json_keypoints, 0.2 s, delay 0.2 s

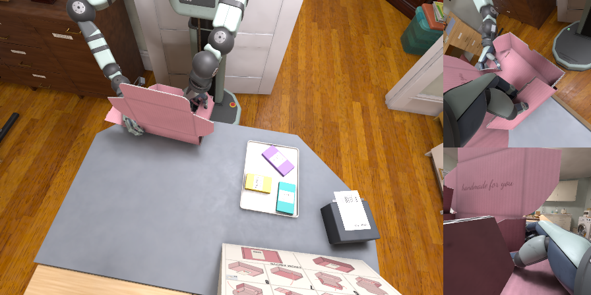R 607 -91 15, 32 80 -50, 90 -10 42, 48, tips 24 14 104, 17 75 105, 3 74 105, -10 69 102. L 550 106 115, 0 40 -92, 3 92 40, 0, tips 12 -26 103, 17 -35 103, 4 -37 103, -11 -38 102. Base. Camera 1041 231 765, -47 -4 -88, -17 98 5
{"right": {"points": [569.2, -187.8, 75.1, 576.8, -88.1, 0.6, 638.0, -94.6, 28.9], "thumb": [23.5, 14.4, 104.4], "index": [17.1, 75.0, 105.1], "middle": [3.1, 74.4, 105.1], "ring": [-10.4, 68.9, 102.0]}, "left": {"points": [549.8, 58.8, 224.8, 550.7, 115.5, 118.6, 550.0, 97.2, 110.6], "thumb": [11.8, -25.9, 103.3], "index": [17.5, -35.4, 103.0], "middle": [3.7, -36.7, 103.5], "ring": [-10.7, -38.1, 102.4]}, "base": [0.0, 0.0, 0.000]}

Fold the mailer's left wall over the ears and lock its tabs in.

{"right": {"points": [568.5, -187.0, 67.9, 569.7, -88.2, -11.0, 642.0, -94.8, 22.3], "thumb": [13.1, 2.7, 105.1], "index": [17.7, 73.6, 105.4], "middle": [3.1, 73.8, 105.1], "ring": [-10.4, 68.7, 102.0]}, "left": {"points": [544.2, 52.0, 199.0, 545.0, 120.7, 100.1, 544.4, 103.4, 90.1], "thumb": [16.0, -48.9, 95.3], "index": [14.8, -22.7, 95.6], "middle": [4.6, -32.1, 100.9], "ring": [-9.7, -35.1, 100.3]}, "base": [-0.2, -0.1, 0.000]}
